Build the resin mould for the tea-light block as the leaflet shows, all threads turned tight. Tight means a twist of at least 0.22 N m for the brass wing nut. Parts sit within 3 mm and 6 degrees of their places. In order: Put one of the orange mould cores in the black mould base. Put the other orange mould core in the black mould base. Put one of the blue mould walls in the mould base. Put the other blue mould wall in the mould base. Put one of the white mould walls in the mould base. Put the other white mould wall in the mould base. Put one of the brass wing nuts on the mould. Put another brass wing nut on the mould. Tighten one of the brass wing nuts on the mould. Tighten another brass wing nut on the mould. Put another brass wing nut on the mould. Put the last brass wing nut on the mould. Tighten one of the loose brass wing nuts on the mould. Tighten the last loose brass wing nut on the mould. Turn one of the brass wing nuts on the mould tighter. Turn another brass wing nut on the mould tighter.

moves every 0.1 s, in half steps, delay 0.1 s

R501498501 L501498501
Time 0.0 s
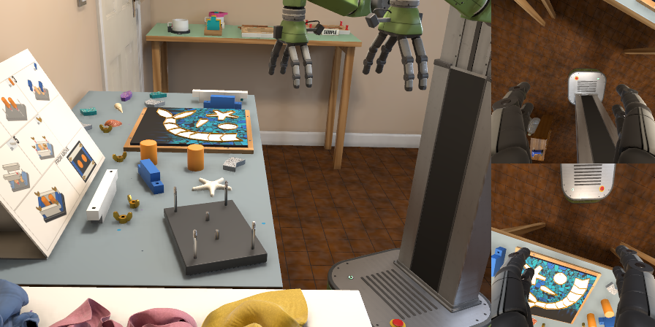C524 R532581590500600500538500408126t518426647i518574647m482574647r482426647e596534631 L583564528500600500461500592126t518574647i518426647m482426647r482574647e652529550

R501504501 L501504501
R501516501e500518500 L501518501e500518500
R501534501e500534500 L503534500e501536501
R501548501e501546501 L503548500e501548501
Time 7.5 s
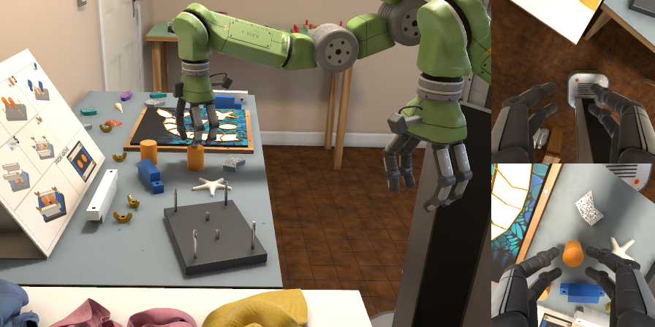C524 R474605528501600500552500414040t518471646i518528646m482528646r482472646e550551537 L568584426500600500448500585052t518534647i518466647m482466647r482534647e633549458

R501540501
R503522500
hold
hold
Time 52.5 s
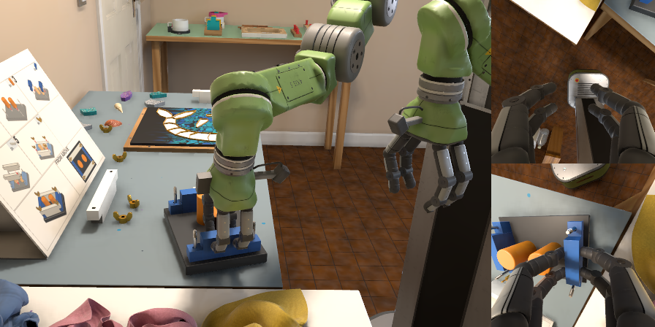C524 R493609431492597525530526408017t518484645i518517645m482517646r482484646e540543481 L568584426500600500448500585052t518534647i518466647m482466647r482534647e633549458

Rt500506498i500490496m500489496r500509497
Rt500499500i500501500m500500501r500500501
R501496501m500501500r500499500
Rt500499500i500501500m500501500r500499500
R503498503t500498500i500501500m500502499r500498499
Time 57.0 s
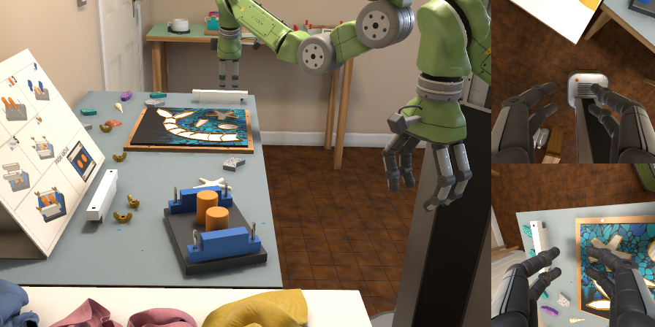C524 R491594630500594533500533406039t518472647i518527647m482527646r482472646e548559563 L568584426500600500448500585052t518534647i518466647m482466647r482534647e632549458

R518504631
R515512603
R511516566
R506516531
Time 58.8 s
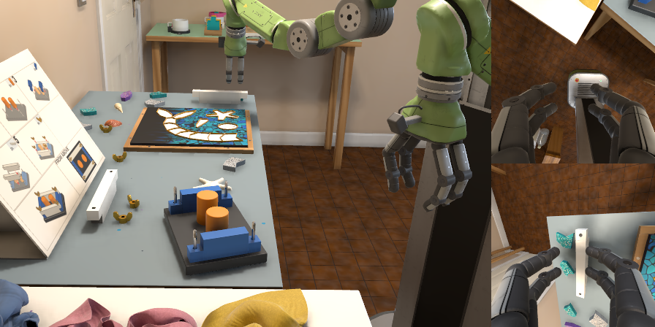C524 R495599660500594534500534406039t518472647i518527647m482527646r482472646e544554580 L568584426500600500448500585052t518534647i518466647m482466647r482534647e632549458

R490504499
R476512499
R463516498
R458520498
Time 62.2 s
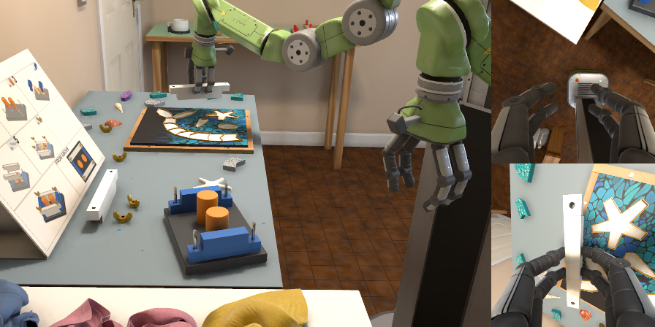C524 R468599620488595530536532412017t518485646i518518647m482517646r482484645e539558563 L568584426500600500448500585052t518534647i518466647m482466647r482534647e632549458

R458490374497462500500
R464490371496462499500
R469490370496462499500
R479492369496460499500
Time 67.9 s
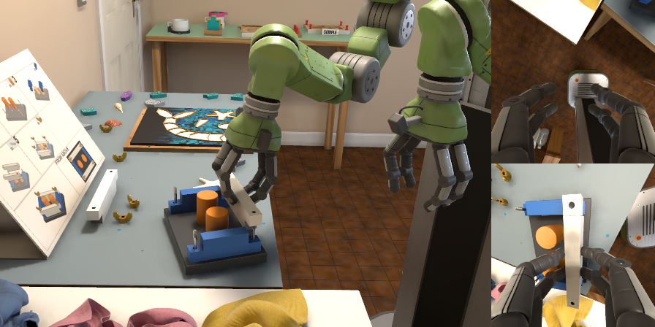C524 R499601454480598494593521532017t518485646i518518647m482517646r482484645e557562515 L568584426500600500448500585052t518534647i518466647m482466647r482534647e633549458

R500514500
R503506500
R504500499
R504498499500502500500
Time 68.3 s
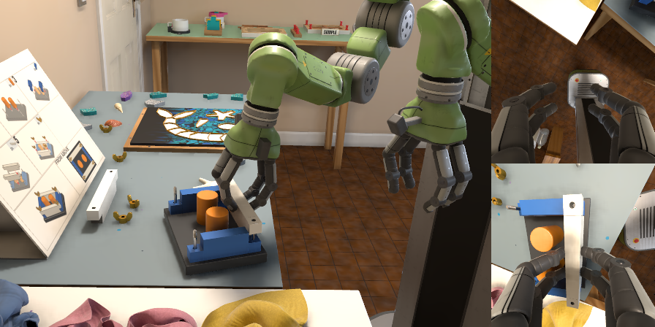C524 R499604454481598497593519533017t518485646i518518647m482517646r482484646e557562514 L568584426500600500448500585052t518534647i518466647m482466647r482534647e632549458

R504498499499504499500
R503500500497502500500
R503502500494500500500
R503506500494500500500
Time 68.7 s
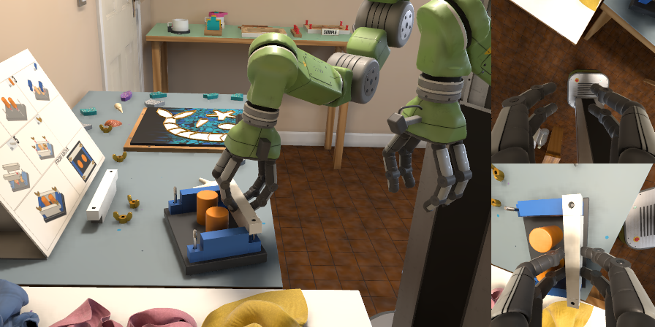C524 R499605454481598497593519531017t518485646i518517647m482517646r482484646e557563514 L568584426500600500448500585052t518534647i518466647m482466647r482534647e632549458

R504508501496500504500
R503510500497500506500
R503510500497500506500
R503510500
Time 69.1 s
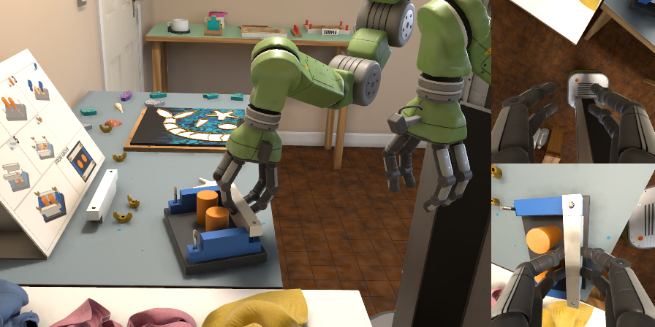C524 R499607454479598494593522531017t518485646i518517647m482517646r482484646e558564516 L568584426500600500448500585052t518534647i518466647m482466647r482534647e633549458

R501512501
R503512503
R501508501
hold
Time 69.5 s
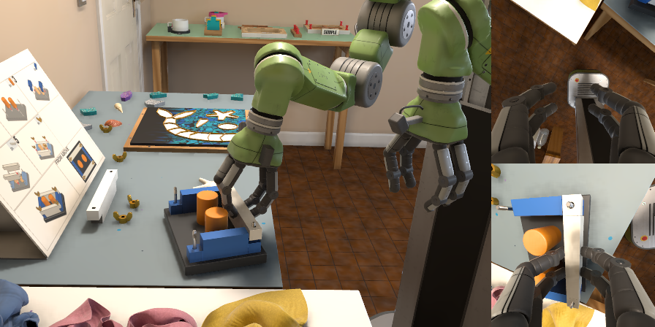C524 R499608454477597493592524531017t518485647i518517647m482517646r482484646e559566517 L568584426500600500448500585052t518534647i518466647m482466647r482534647e632549458

hold
hold
Rt500509497i500484494m500486494r500511496
Rt500499500i500499500m500499500r500501500
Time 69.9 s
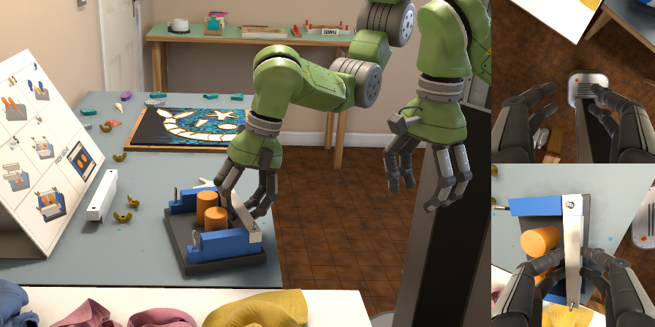C524 R499609454478597493592523531017t518485647i518517647m482517646r482484646e559566517 L568584426500600500448500585052t518534647i518466647m482466647r482534647e633549458

Ri500501500m500501500r500499500
Rt500499500i500501500m500501500r500499500
Rt500499500i500502500m500502500r500499500
R501498501t500498500i500502500m500502500r500498500
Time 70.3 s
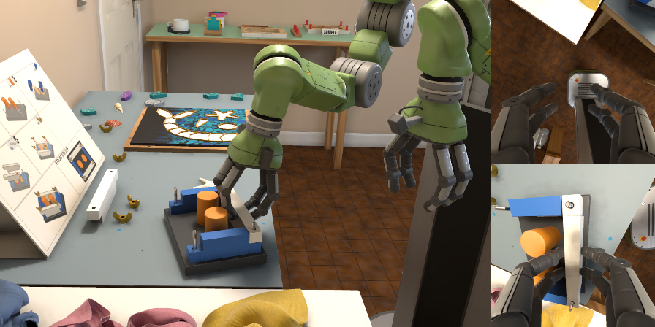C524 R499609454478597493592523531021t518482647i518520647m482519646r482481646e559566517 L568584426500600500448500585052t518534647i518466647m482466647r482534647e633549458

Rt500492499i500506499m500507500r500493500
Rt500494499i500505499m500505500r500491500
Rt500496500
Ri500501500r500494500
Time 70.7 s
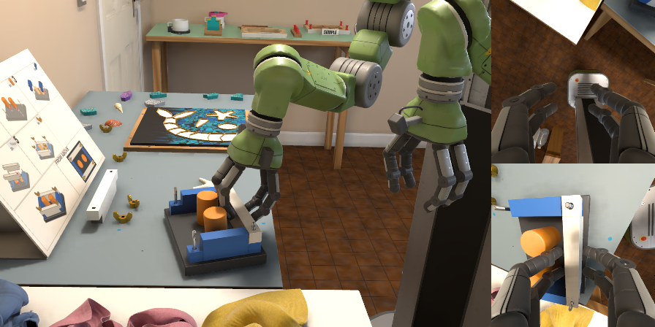C524 R499609454478597493592523531032t518476646i518524646m482524646r482477646e559566517 L568584426500600500448500585052t518534647i518466647m482466647r482534647e632549458

hold
R501498501r500495500
R504486501r500496501
R507466501
R500448511501504496500
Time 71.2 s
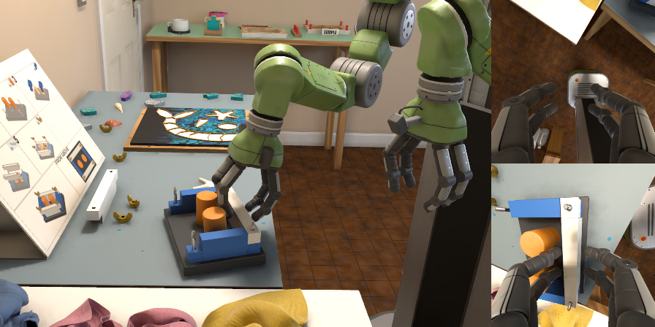C524 R500608454478597493592523531034t518475647i518525646m482525646r482472646e560565518 L568584426500600500448500585052t518534647i518466647m482466647r482534647e632549458

R486434531505510486500r500502500
R468434550507516476500r500504500
R455448562505520472500
R452464562505518474500
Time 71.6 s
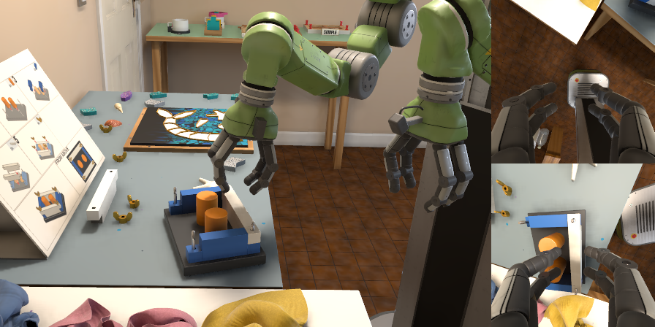C524 R497596459486599496596514525034t518475647i518525646m482525646r482472647e555559516 L568584426500600500448500585052t518534647i518466647m482466647r482534647e633549458

R461474549504512482500
R478484532504506490500
hold
R500498506
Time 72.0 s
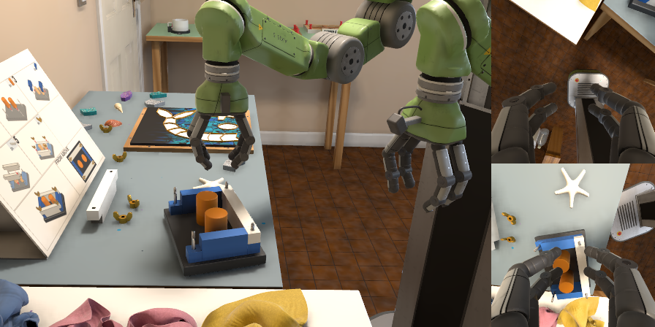C524 R489590469500600499599500516034t518475647i518525646m482525646r482475647e547552516 L568584426500600500448500585052t518534647i518466647m482466647r482534647e633549458

hold
hold
B501497500
B505487500
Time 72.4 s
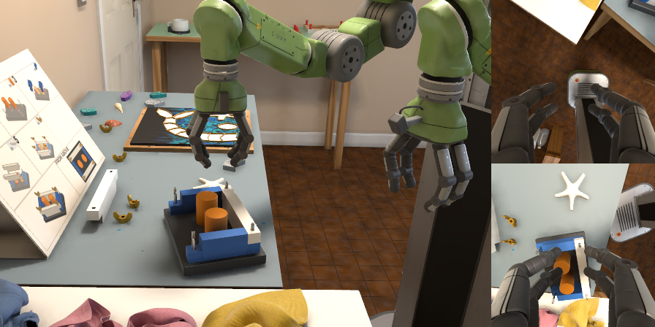C524 R489590470500600500599500516034t518475647i518525646m482525646r482475647e547551516 L568584426500600500448500585052t518534647i518466647m482466647r482534647e633549458

B511474500
B516461500
R490504510 B520451499
B522443499
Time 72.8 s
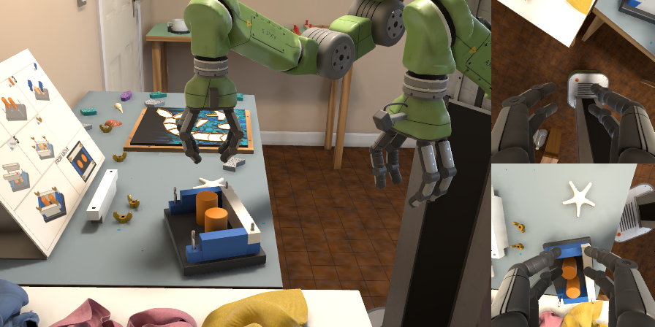C524 R483590475499600501599501516034t518475647i518525646m482525646r482475647e539551522 L561584431500600500448499585052t518534647i518466647m482466647r482534647e624549464

B523441499
B523443499
B521449499
B517458500
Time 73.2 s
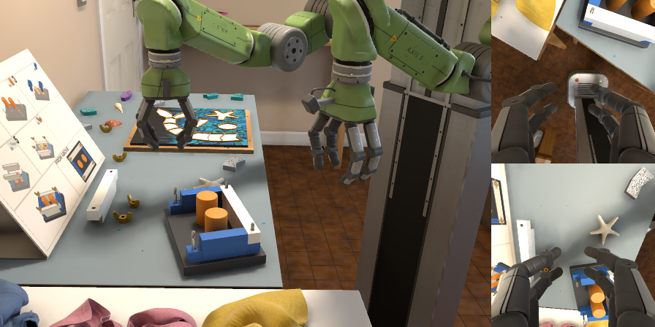C524 R460591492500600500599500516034t518475647i518525646m482525646r482475647e518551537 L539584448500600500448500586052t518534647i518466647m482466647r482534647e604549479

B512470500
B506483500
hold
hold
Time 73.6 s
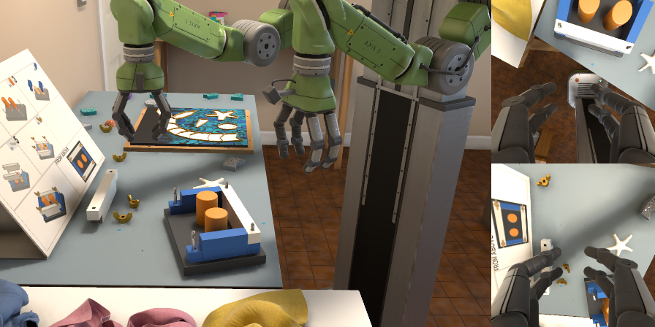C524 R448591501500600500599500516034t518475647i518525646m482525646r482475647e507551546 L527584457501600500448501586052t518534647i518466647m482466647r482534647e592549488

hold
hold
hold
hold
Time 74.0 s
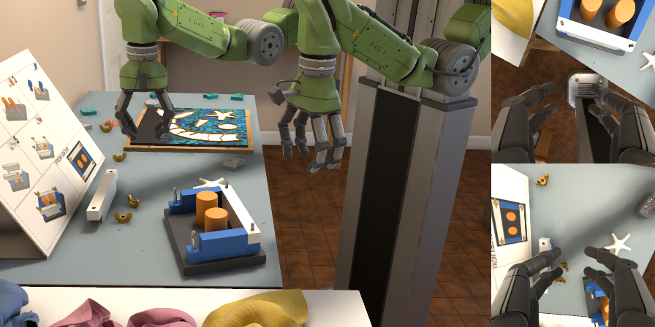C524 R450590500500600500599500516034t518475647i518525646m482525646r482475647e507551546 L529584456500600500448500586052t518534647i518466647m482466647r482534647e592549488

hold
hold
hold
hold
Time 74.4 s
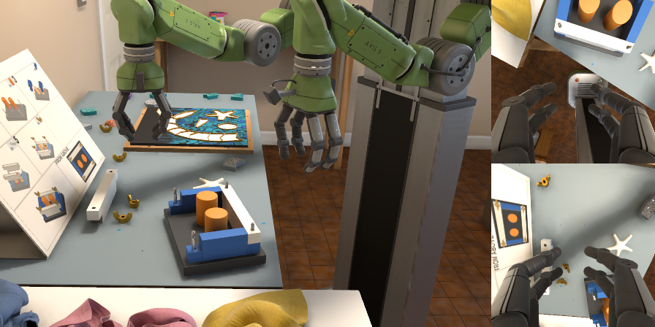C524 R449591501500600500599500516034t518475647i518525646m482525646r482475647e507551546 L527584457500600500448500586052t518534647i518466647m482466647r482534647e592549488

R489502526500492500500t500503500i500498500m500497500r500503500 L477502503501494501500t500497500i500503500m500503500r500497500
R473506554500482500500t500504499i500496499m500496499r500505499e498492523 L446504507503486503500t500495500i500505500m500505500r500495500
R456512586500470500500t500509497i500487496m500487496r500514496e498492537 L414508509507476504500t500495500i500505500m500505500r500495500
R447514607500458500500t500502500i500498500m500498500r500503500e494494541 L394510512509470505500t500496499i500505499m500505499r500495499e422512469
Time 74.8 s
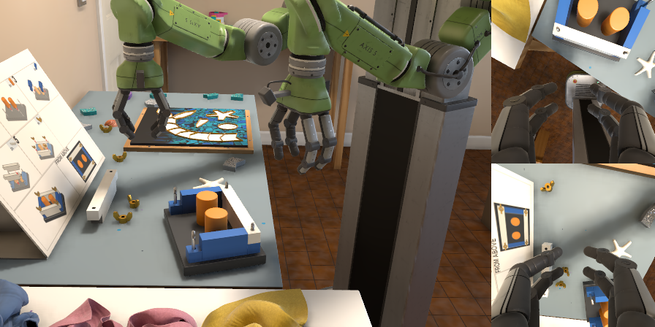C524 R447591506500600500598500522030t518477647i518524646m482523646r482477647e506551549 L523585457499600501444499583047t518531647i518468647m482468647r482532647e588550486

R443516620500450500500t500498501m500503501r500497501e490496543 L384510514509462508500t500489497i500516496m500516496r500484496e417510470
R442514621500448500500i500505502r500494502e484492540 L380510515509458511500t500497499i500505499m500505499r500495499e419508475
R443516623501446501500m500503501 L379510514509456514500t500502501i500497501m500497501r500503501e420506479
R440514623501444501500 L377510512509456517500
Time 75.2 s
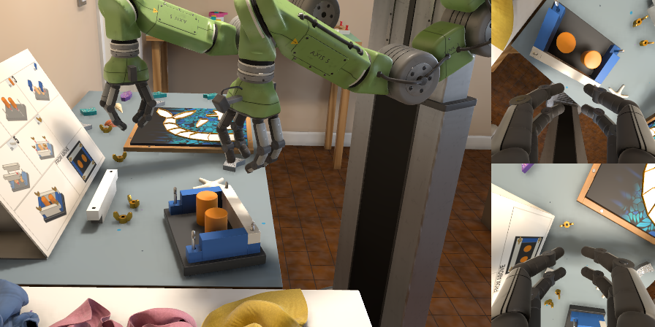C524 R435594529500600500585500552026t518479646i518521646m482521646r482479646e504550557 L499587459495600506426492566027t518522645i518480645m482480645r482520645e571552480

R440514623501442501500 L376510514507454518500
R440514620501444501500 L376510514506454517500
R440514620501444501500 L376512514506454517500
R442514621501448501500 L379512514505454518500
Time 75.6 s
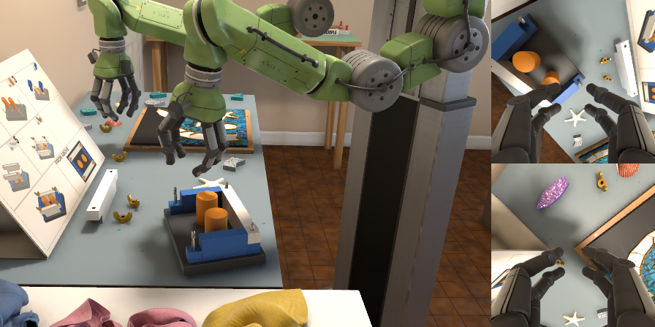C524 R422598554500600500558500582028t518478647i518522646m482522647r482478647e497547565 L473590462483598508410481539038t518527647i518473646m482473646r482527646e554554477

R444518616500452503500 L379512514503456517500
R451524603500460503500 L381512514500460517500
R467526571501472501500 L391518512500466514500
R481522540501486501500 L410524510500472514500
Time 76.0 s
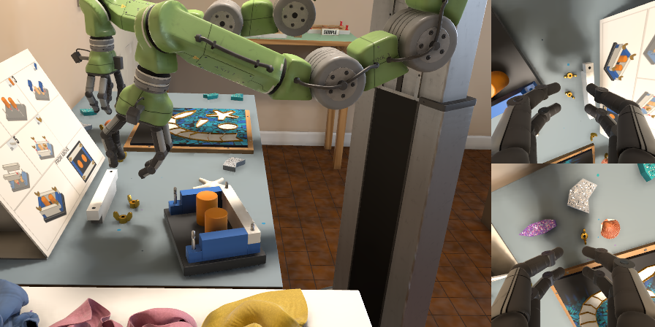C524 R410602578500600499527501596028t518478647i518522646m482522647r482478647e487543574 L447593465472596503405472510039t518527647i518473646m482473646r482527646e538553477

R495516514 L442522505500482511500
R500508503 L473520502
L494514500500498503500
R504498499 L500508500
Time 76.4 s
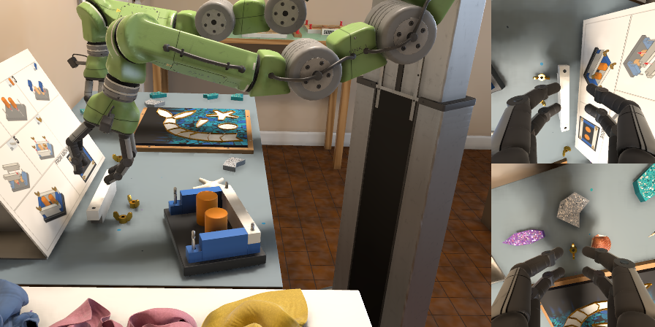C524 R407606584500600500521500598028t518478647i518522646m482522647r482478647e484543576 L433597466466594499406466497039t518527647i518473646m482473646r482527646e530550478

hold
R503500500 L503502500
hold
hold
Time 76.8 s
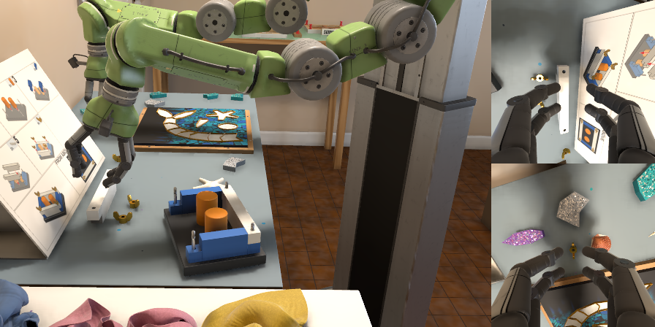C524 R407607584500600500521500598028t518478647i518522646m482522647r482478647e484544576 L432598466466594499406466497039t518527647i518473646m482473646r482527646e530550478

hold
hold
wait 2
R504496499 L504496499
hold
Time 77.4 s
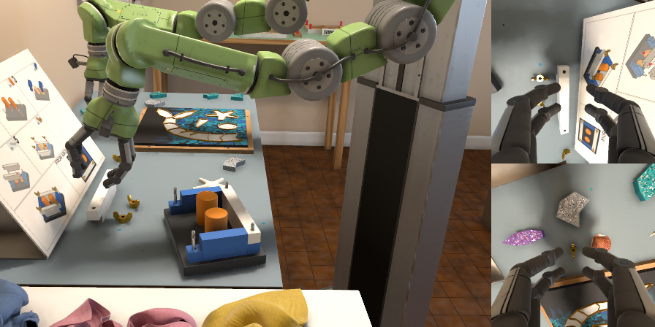C524 R407607584500600500521500598028t518478647i518522646m482522647r482478647e484544576 L432599466466594499406466497039t518527647i518473646m482473646r482527646e530550478

hold
hold
R501512499500498500500t500503500i500498500m500497500r500503500 L504504513t500498500i500502500m500502500r500498500
R501526499500496500500t500505500i500496500m500495500r500505500 L503512525t500496499i500506499m500506499r500494499
R504540499500496500500t500505500i500496500m500495500r500505500 L502520538t500498500i500502500m500502500r500498500
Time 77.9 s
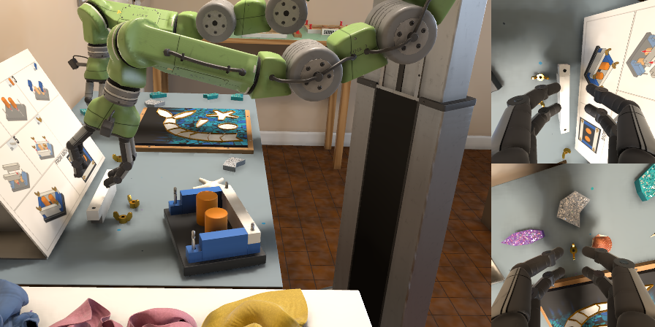C524 R407608583500600500520500598025t518480647i518521646m482521647r482479647e484544576 L433599468466594499406466497037t518526647i518474646m482474646r482526646e530550478

R503542500500496500500t500501500i500499500m500499500r500501500 L501522542t500495499i500506499m500506499r500494499
R503536500t500505499i500493498m500493498r500508498 L502526544t500501501i500499501m500499501r500501501
R503526500t500501500i500498500m500498500r500501500 L502530535
R504514499t500503499i500496499m500496499r500505499 L502538521
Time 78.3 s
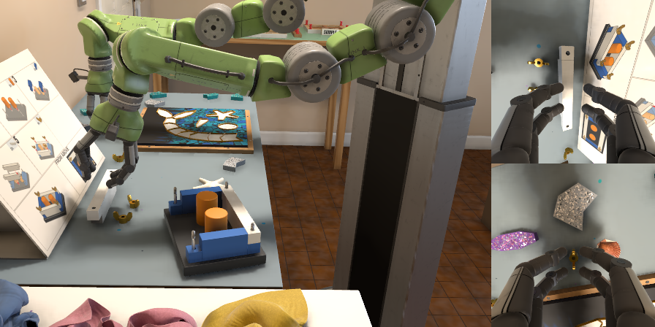C524 R407617583501600500518500598015t518485646i518516646m482515646r482485646e484546576 L432605476466594499406466497031t518524647i518477646m482477646r482523646e531552482

Rt500499501i500501501m500501501r500498501 L503542508t500501500
L503536503i500499500m500499500r500501500
L503526500
hold
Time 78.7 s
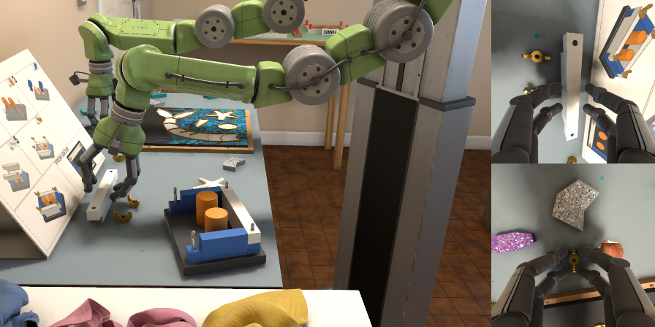C524 R407618583501600500518500598015t518484647i518516646m482515646r482485647e484547576 L432613478466594499406466497034t518525647i518475647m482475647r482525647e531554483

L504502499
hold
hold
Rt500504500i500498500m500497500r500503500 Lt500497500i500504500m500504500r500496500
Rt500506500i500496500m500495500r500505500 Lt500491500i500509500m500509500r500491500
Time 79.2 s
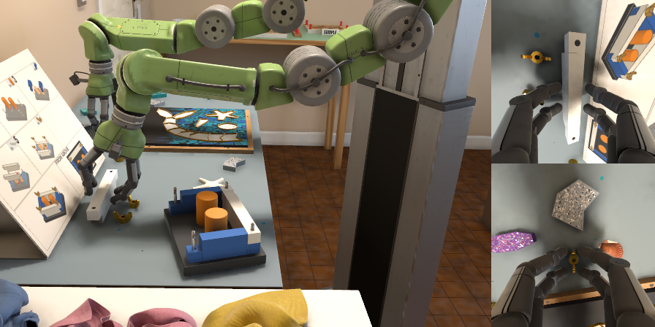C524 R407618583500600500518500598015t518484647i518516646m482515647r482484647e484547576 L432614478466594499406466497034t518525647i518475647m482475647r482525647e531554483

Rt500506500i500495500m500495500r500506500 Lt500487500i500512500m500512500r500488500
Rt500506500i500495500m500495500r500506500 Lt500492497i500512496m500512496r500488496
Rt500506500i500495500m500495500r500506500 Lt500483491i500526487m500526487r500474487
Ri500495500m500495500r500506500 Lt500474485i500539476m500538476r500462477
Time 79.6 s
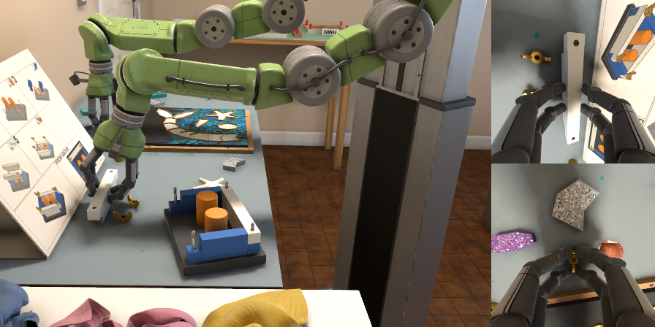C524 R407618583500600500518500598003t518492647i518511647m482510647r482491647e484547576 L432614478466594499406466497019t518517647i518482647m482482647r482517647e531554483

Rt500502499i500498499m500498499r500503499 Lt500474486i500539476m500539476r500462477
Rt500512493i500483491m500483491r500517491 Li500539476m500539476
Rt500523485i500468480m500468479r500531479
Rt500529481i500461472m500461471r500539471 Li500539475m500539475
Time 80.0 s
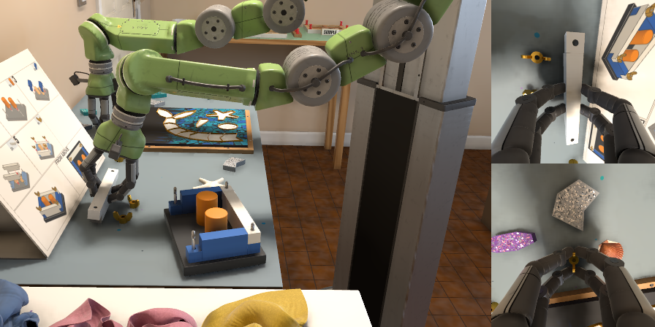C524 R407618583501600500518500598000t518495646i518509646m482508646r482494646e484547576 L432614478466594499406466497016t518515645i518483646m482483646r482515645e531554483

R503494500m500462472 L503494500500498500500
R504474499501498501500t500525484i500464475m500466476r500534476 L503478500500490500500
R508450494501496501500t499519489i500471483m500474484r500526484 L503458500500478500500
R524434473500488500500 L510448498500452500500
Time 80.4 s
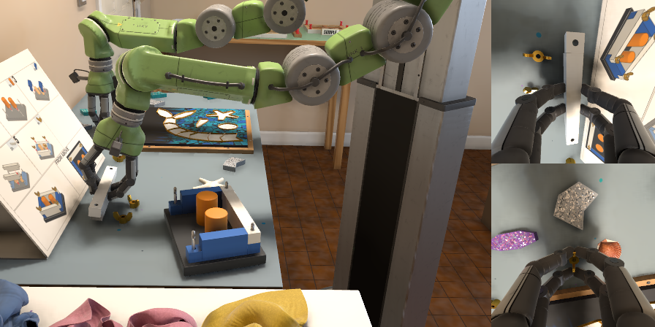C524 R407615583500600500517500599000t519496646i518509646m482506645r482495645e484547576 L432611478466594497406466492016t518515645i518483646m482483646r482515645e531554483

R541432445500480500500t499520488i500469481m500472483r500528482 L517448494501428499500
R561450420500474500500t499523485i500466477m500468479r500532478 L524454490501414496500
R573470404500470500500t499526483i500463474m500465476r500535475 L527460487501410496500
R579484395500468497500t499527482i500461472m500464474r500536473 L535472484503408497500
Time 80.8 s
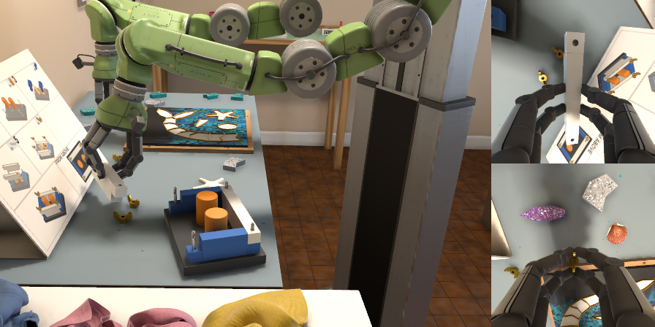C524 R416603571499600500503500600000t519496646i518509646m482506645r482495646e493546571 L436602477473595482422468447016t518515645i518483646m482483646r482515645e530552486

R577488394500468497500 L536480482501406499500
R579488395499468499500 L538486481501406499500
R579488395499468499500 L535488481503408497500
R579486395500468497500 L536488479504408499500i500540475r500464479
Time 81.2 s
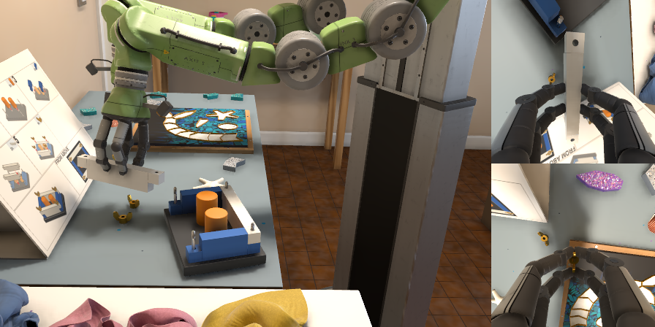C524 R432601550499600500480499598000t519496646i518509646m482506645r482495645e506548565 L443598473490595471471470409016t518515645i518483646m482483646r482515645e527548488

R579486395500468497500 L536488479504408499500
R577488399499472499500 L538490478503408500500
R570488407499476499500 L536488479503408500500
R557490424499484499500 L538488478503408500500
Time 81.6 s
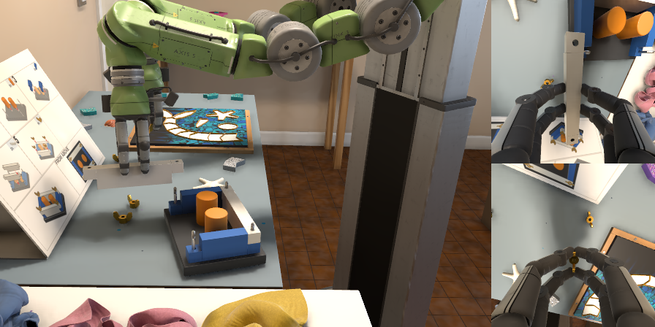C524 R447598529499600501460499592000t519496646i518509646m482506645r482495645e516548561 L451596469509596474533472410016t518515645i518483646m482483646r482515645e523544486

R543492444499490499500 L538488478503408500500
R525496471 L539490477501408501500
Rt499522487i500467479m500470481r500529481 L539488477503408503500
Rt499519489i501471483m500475485r500525485 L542488477503410503500
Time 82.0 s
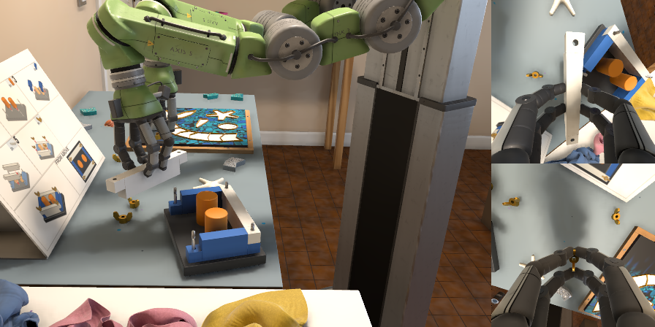C524 R454597519500600500454500589000t519496646i518509646m482504644r482497644e519548559 L458594464522597486582474449016t518515645i518483646m482483646r482515645e521542481

R503498500 L545490476500410503500
L546490475500414503500
L545492476501422501500
L536494482501444501500
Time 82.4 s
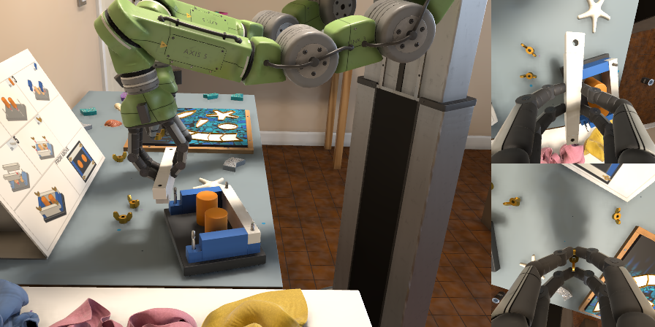C524 R454597519500600500454500589000t519495646i518509646m482505645r482496645e519548559 L467593460523597502597477508016t518515645i518483646m482483646r482515645e527543475

Rt499520488i501470481m500473483r500527482 L527498487500466500500
Ri501469481m500472482r500528482 L517500491
Rt499521488i501468480r500529481 L510500496499496499500
Rt499521487i501468479m500471481r500529480 L506502500
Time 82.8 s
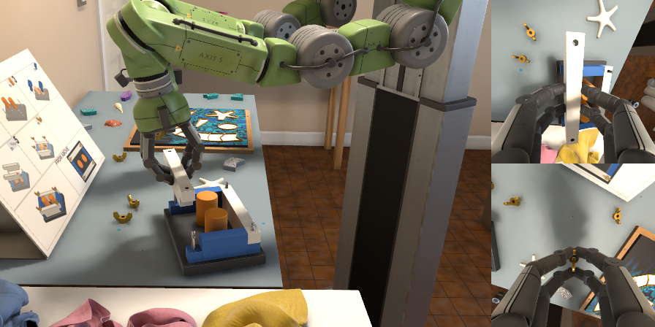C524 R454597519500600500454500589000t519495646i518509646m482505645r482496645e519548559 L472593457522597507593477529016t518515645i518483646m482483646r482515645e532543472

Rt499522487i501467479r500530480
Rt499522486i501466478m500469480r500531479 Lt500476488i500540474m500540474r500465480
Rt499523486i501466477m500469479r500531478
Ri501465476m500468478r500532477
Rt499524485i501464476
Ri501464475m500467477r500533476
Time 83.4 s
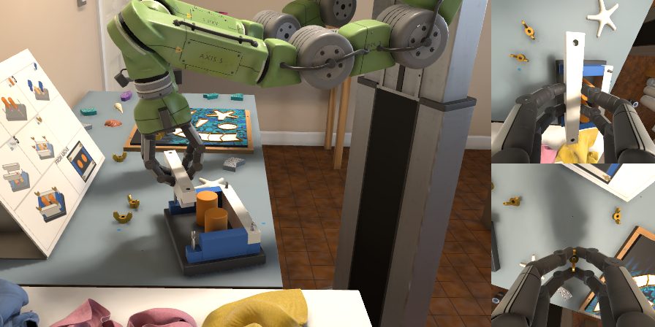C524 R454597519500600500454500589000t519496646i518509646m482505645r482496645e519548559 L472593457522597506593477529016t518515645i518483646m482483646r482515645e532543472

Rt499525484i501463475m500466476
R501500501i501463474r500534475
Rt499526483i501462473m500465475r500535474
Ri501461472m500465474r500535473 L501498501
Ri501461472m500464474r500536473
hold
Ri501461472
Ri501461472 L507498490
Ri501461472 L512500470500500503500e508500486
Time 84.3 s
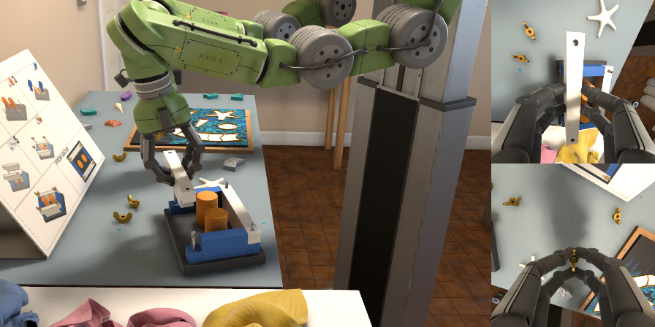C524 R454597519500600500454500589000t519496646i518509646m482505645r482496645e519548559 L472593458522597506593477529016t518515645i518483646m482483646r482515645e532543472

Ri501461472 L517502453500500506500
Ri501461472 L520506444500502506500
Ri502461472 L519516454499502504500
Ri502461472 L511522474
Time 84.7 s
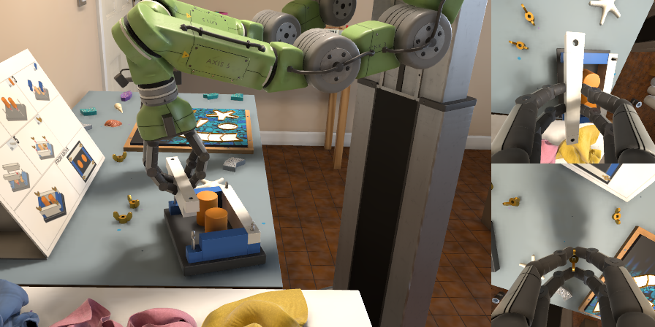C524 R454597519500600500454500589000t519496646i518509646m482505645r482496645e519547559 L474594449519598507594480529016t518515645i518483646m482483646r482515645e535544469

Ri502461472 L504522493
Ri502461472 L500514500
Ri502461472 L501506501
Ri502461472 L503502503
